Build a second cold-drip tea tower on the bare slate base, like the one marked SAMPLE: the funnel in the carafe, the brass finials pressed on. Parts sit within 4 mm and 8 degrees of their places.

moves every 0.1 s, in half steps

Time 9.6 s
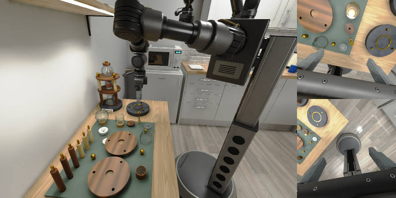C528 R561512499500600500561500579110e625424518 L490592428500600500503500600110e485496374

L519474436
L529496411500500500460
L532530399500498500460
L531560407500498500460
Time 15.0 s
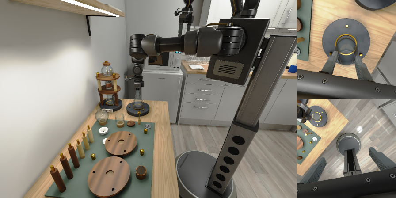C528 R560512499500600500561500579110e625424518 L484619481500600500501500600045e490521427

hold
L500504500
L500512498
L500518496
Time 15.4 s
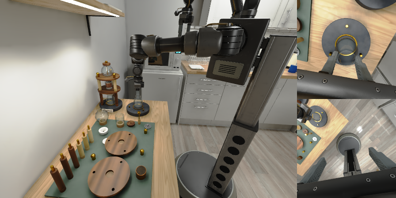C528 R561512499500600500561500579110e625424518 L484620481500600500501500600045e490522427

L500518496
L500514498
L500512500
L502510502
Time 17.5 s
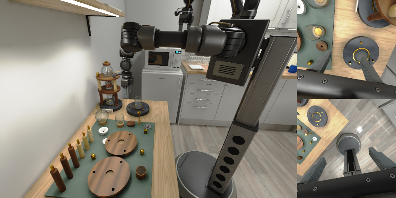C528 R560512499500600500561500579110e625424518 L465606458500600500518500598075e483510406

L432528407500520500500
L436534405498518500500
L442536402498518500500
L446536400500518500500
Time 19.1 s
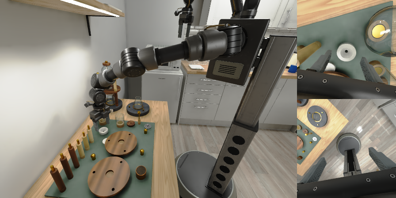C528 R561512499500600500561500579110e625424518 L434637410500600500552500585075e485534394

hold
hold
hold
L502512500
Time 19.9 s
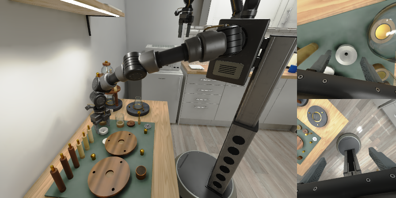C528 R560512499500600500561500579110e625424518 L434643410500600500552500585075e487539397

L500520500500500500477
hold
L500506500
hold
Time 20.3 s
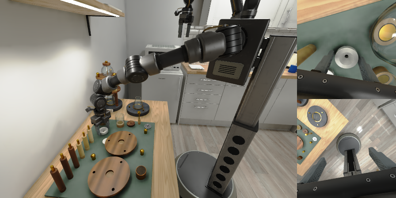C528 R561512499500600500561500579110e625424518 L434646410501600500552500585056e488543400

hold
hold
L500498500
L500480500500500500495
L500454500
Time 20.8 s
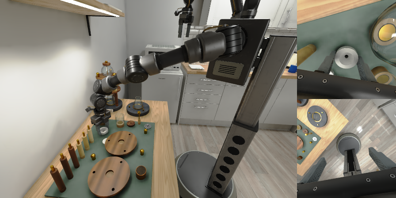C528 R560512499500600500561500579110e625424518 L434645410500600500552500585055e488542399

L500418500
L502392502
L507382509500500500500
L516390521
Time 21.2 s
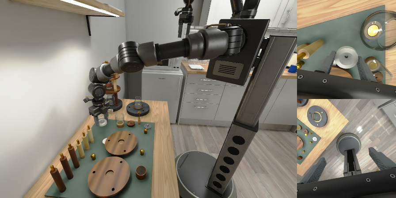C528 R560512499500600500561500579110e625424518 L434630410500600500552500585055e483525388

L530410546
L544428571
L555450590
L562466597
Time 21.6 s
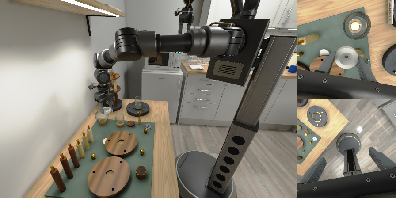C528 R560512499500600500561500579110e625424518 L441612422500600500552500585055e482515386

L568484601e498484544
L572496601e500496548
L576506596e500506552
L578512594e502512556
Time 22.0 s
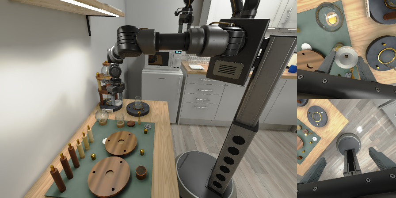C528 R561512499500600500561500579110e625424518 L455611441500600500552500585055e482514394

L578510592
L580508594
L580506596
L576504596
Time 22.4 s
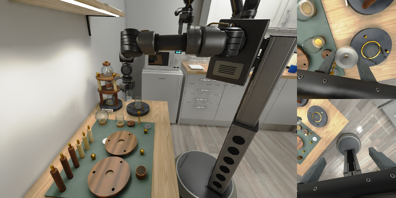C528 R560512499500600500561500579110e625424518 L470613459500600500552500585055e483516407

L570506597
L564508593
L550508576
L533508556
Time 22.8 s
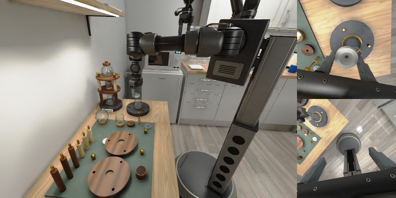C528 R561512499500600500561500579110e625424518 L482614477500600500552500585055e488519422

L514504529
hold
hold
hold
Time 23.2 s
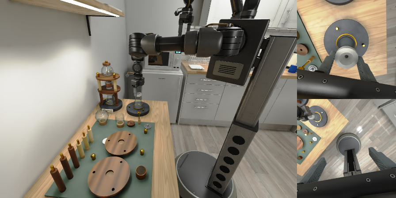C528 R560512499500600500561500579110e625424518 L484615480500600500552500585055e489520426

hold
L502508500
L502516498
L502522498
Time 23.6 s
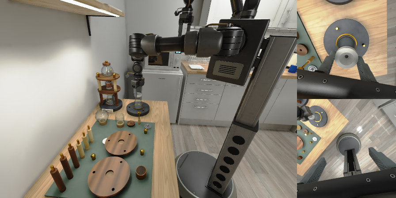C528 R561512499500600500561500579110e625424518 L484616480500600500552500585055e489521426

L500518498
L500516500
L500514500
L500510500
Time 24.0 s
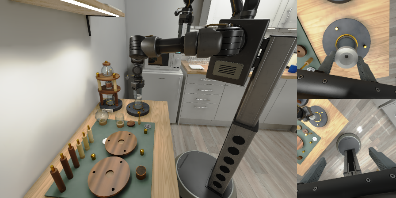C528 R560512499500600500561500579110e625424518 L484620480500600500552500585055e490523426

hold
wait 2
L500500500500500500513
L500498500
hold
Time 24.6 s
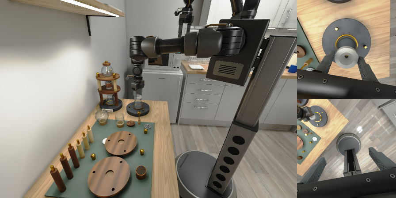C528 R561512499500600500561500579110e625424518 L484620480500600500552500585067e490523426

L502494500
L502478500
L500458498
L491440489500498500500
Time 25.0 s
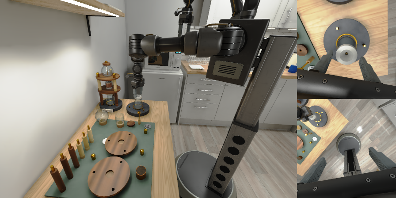C528 R560512499500600500561500579110e625424518 L484615480500600500552500585068e489521426

L482434475500494500474e485450467
L466434457500486502500e480448453
L455442441500480504500e481444441
L442454426502476506500e478452424
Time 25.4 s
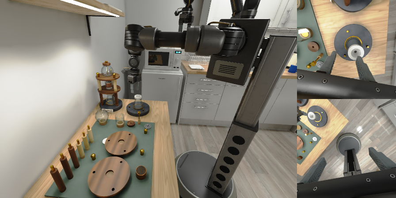C528 R561512499500600500561500579110e625424518 L477603471498600500544500590044e486511417

L433466419503474508500e482464419
L427476414503470508500
L425486412503470508500
L425496410503470508500
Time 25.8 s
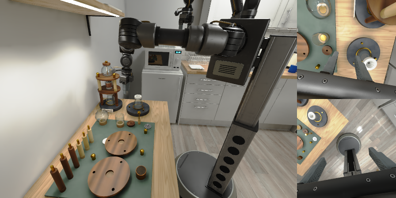C528 R561512499500600500561500579110e625424518 L463599455493600502526500597042e483506402

L427502412503470508500
L429506409501470508500
L428508407501470508500
L432510407501472508500
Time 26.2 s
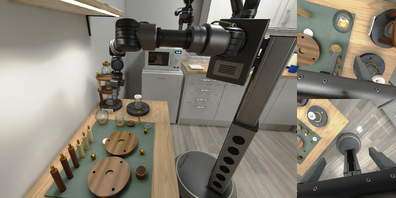C528 R560512499500600500561500579110e625424518 L449600437488599501506500600042e482508388

L434512405501472508500
L436512403499470508500
L440510400499470508500
L442508398499470508500
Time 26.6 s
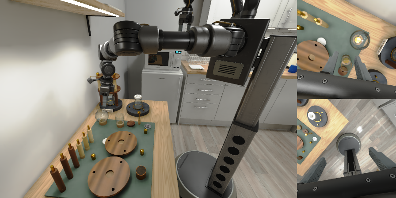C528 R560512499500600500561500579110e625424518 L437602418483599498487500599042e483510377

L446508396499470508500
L452508396499470508500
L455506393497470508500
L461502391497472508500
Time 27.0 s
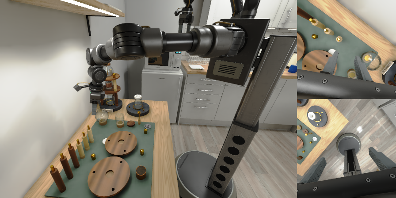C528 R560512499500600500561500579110e625424518 L428604398479598493467500594042e485512368

L465500390496472506500
L471498388496470506500
L473498386496470506500
L477500385497470508500e515498461
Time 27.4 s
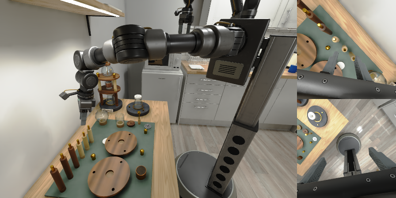C528 R560512499500600500561500579110e625424518 L423604376477596486450500586042e487513360

L481502389496472506500
L485506393496476504500
L488510399498482502500
L492514418
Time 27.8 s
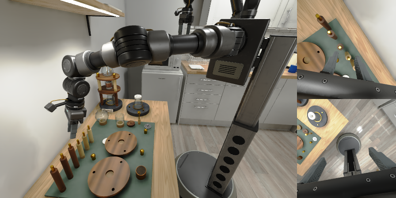C528 R560512499500600500561500579110e625424518 L420605356477596482437500578042e489514355

L491514442
L496510470
L499504488498498500500
hold
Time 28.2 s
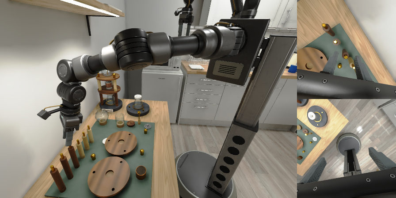C528 R560512499500600500561500579110e625424518 L419607350477596481437500577042e490516354

hold
hold
L500518502
L500536502
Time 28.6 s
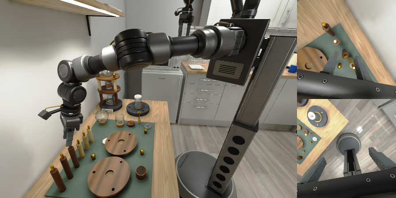C528 R561512499500600500561500579110e625424518 L419609351477595481436500577042e490516354

L502556502
L500562502
L500556500
L500546502
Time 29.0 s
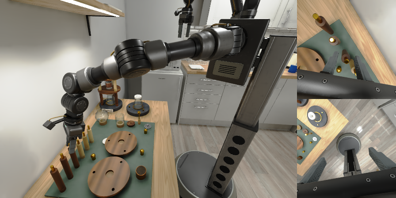C528 R560512499500600500561500579110e625424518 L419619351478596481436501577042e489523359

L502532500
L502522502500500502473
L500512500
L500506500
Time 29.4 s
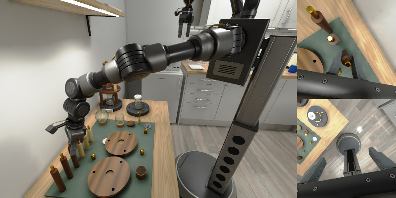C528 R561512499500600500561500579110e625424518 L419624351477595481436500577023e489527360

L500502500
hold
hold
L500498500
L500478500502502498490
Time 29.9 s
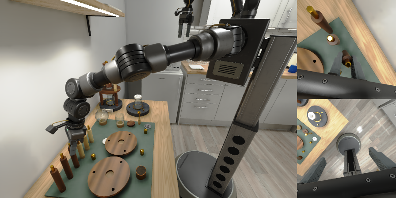C528 R561512499500600500561500579110e625424518 L419624351477595481436500577022e489527360

L502454500
L510432501500502500500
L520424504500504502500
L535426511500510500500
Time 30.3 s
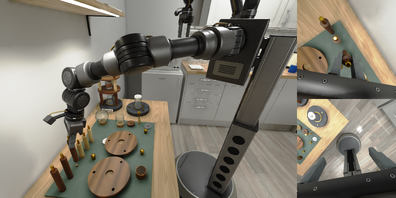C528 R560512499500600500561500579110e625424518 L421612351476595482438500579022e491519353

L548434520500514500500
L555444540500522500500
L559452558500526500500e526470450
L553462584500532498500e510478479
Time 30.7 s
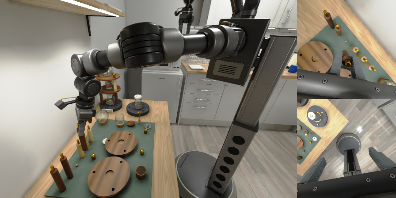C528 R560512498500600500561500579110e625424518 L432601359473595485450500587022e497512341

L542470603500534498500e496484504
L529482618500538498500e484490527
L520488623500538498500e477492540
L514492621500536498500e470490555
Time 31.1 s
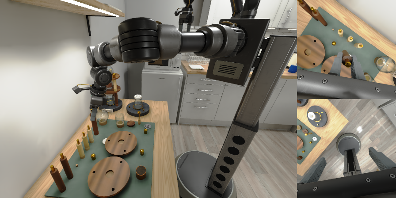C528 R561512499500600500561500579110e625424518 L437597382471595491473500596022e495509344

L512492621500536500500
L512492621502536500500
L512494621502538500500
L512494621500536500500
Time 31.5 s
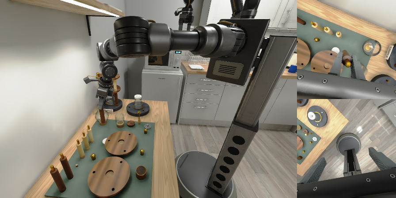C528 R561512499500600500561500579110e625424518 L439596404470596499497500600022e489508355

L514496623500538500500
L516496623500538500500e476494578
L520496621502538500500e480492576
L522494621500536500500e484490578
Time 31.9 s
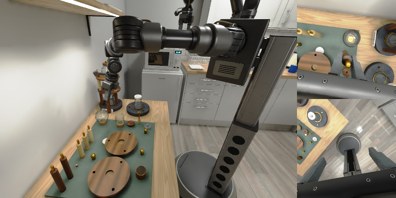C528 R560512499500600500561500579110e625424518 L442596428471596506522500598022e485507370

L524494621500536500500e486494581
L528496620500536500500e489498585
L531498618500538500500e493500583
L536498620502538500500e497496583
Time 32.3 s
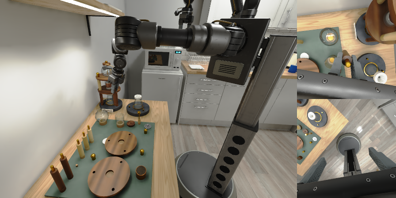C528 R560512499500600500561500579110e625423518 L447595451473596513545501589022e482506386

L537498615502538500500e500496580
L543498613500538500500e504498580
Re500500500 L547498613500536500500
L555502610500536500500
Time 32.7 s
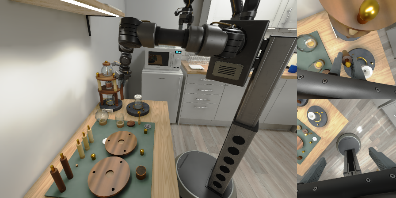C528 R561512499500600500561500579110e626425517 L455595473478596519565500576022e483506402

L559506608500538500500
L568514601500538500500
L574516596502538500500
L583524582502536500500
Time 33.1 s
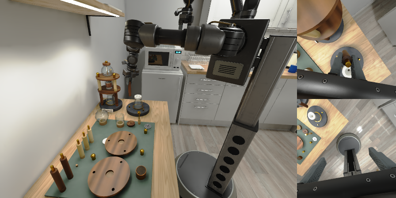C528 R560512499500600500561500579110e625424518 L468598492483596524582500557022e486507417

L588534567500534500500
L590544541500528500500
L586552517500520500500
L570548496502512500500
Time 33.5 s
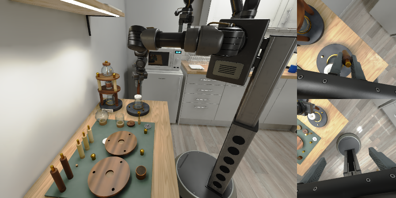C528 R561512499500600500561500579110e625424518 L483605499487596526590500543022e488512425

L549538486
L525520488
hold
L502500500
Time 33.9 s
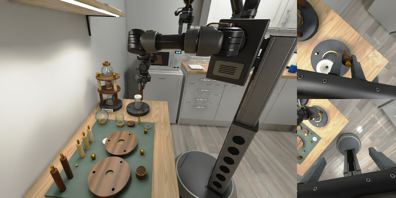C528 R560512499500600500561500579110e625424518 L489610498488595527591500541022e488516425

L500500500
hold
L500506498
L500514498498500500500
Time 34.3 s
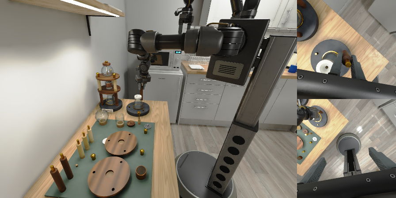C528 R561512499500600500561500579110e625424518 L489611497488595527591500541022e488516425

L500520498
L500520500
L500518500
L502516500
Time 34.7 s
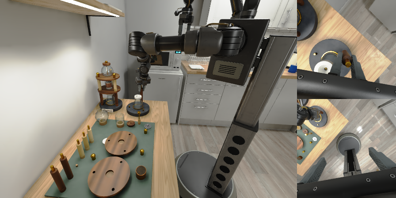C528 R560512499500600500561500579110e625424518 L489614497488596526591500541022e489519426

L502518500
L500520500
L500518500
hold
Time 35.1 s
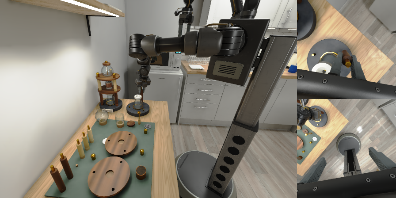C528 R560512499500600500561500579110e625424518 L489618498488596527591500541022e489521426

hold
L502502498500500500513
L500500498
L500500500
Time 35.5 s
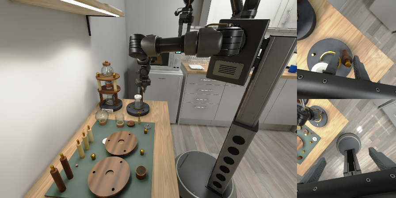C528 R560512499500600500561500579110e625424518 L489618497487596527591500541035e489521426

L500494500
L502478500
L500452500
L500422500
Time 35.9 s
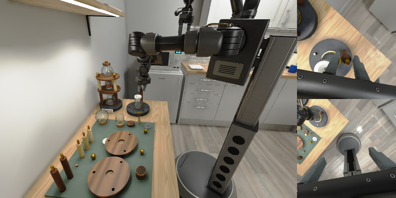C528 R560512499500600500561500579110e625424518 L489614497487596527591500541035e489519425

L500402500500500500507e491430491
Re502498500 L493404493500498500500e493428485
L482418481500496500500
L467436464500490500500
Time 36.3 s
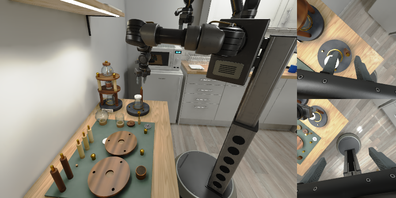C528 R561512499500600500561500579110e625424518 L488595495487595527590501543042e487506422

L456448453500484500500
L441458436500476500500
L434468425500470498500
L427476416500466498500
